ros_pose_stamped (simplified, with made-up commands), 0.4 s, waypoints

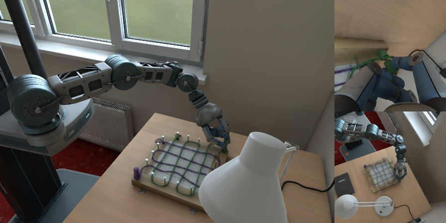R 716 136 75, 62 -35 -70, 61 -35 71, 0, tips 0 21 128, 16 0 157, 0 -19 96, -15 0 156. Base. Camera 670 -543 665, -21 79 -57, 97 25 0
pose: {position: {x: 0.7157, y: 0.1359, z: 0.0748}, orientation: {x: 0.798, y: 0.463, z: 0.196, w: 0.332}}
gripper: {position: 0.0000}
thumb: {thumb_x: 0.0000, thumb_y: 0.0214, thumb_z: 0.1280}
index: {index_x: 0.0159, index_y: 0.0000, index_z: 0.1566}
middle: {middle_x: 0.0000, middle_y: -0.0186, middle_z: 0.0956}
ring: {ring_x: -0.0152, ring_y: 0.0000, ring_z: 0.1563}
base: {forward: 0.0000, left: 0.0000, turn_left: 0.000}

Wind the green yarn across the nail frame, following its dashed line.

pose: {position: {x: 0.7157, y: 0.1358, z: 0.0737}, orientation: {x: 0.798, y: 0.464, z: 0.196, w: 0.331}}
thumb: {thumb_x: 0.0000, thumb_y: 0.0288, thumb_z: 0.1205}
index: {index_x: 0.0229, index_y: 0.0000, index_z: 0.1566}
middle: {middle_x: 0.0000, middle_y: -0.0236, middle_z: 0.0961}
ring: {ring_x: -0.0222, ring_y: 0.0000, ring_z: 0.1563}
base: {forward: 0.0002, left: 0.0000, turn_left: 0.000}
